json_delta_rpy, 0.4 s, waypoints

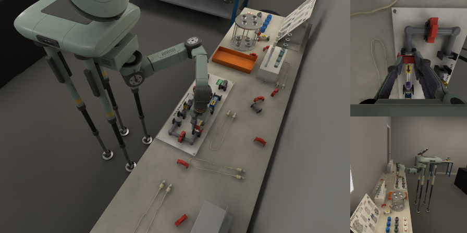R 638 -68 102, 0 0 -100, -100 7 0, 27. Base. Camera 805 -709 1080, -25 53 -81, 91 41 -1

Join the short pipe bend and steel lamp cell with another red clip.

{"arm": {"position": {"x": -0.2, "y": -1.3, "z": -5.6}, "rotation": {"roll": 0.0, "pitch": 0.0, "yaw": -0.5}, "grip": 0.00}}
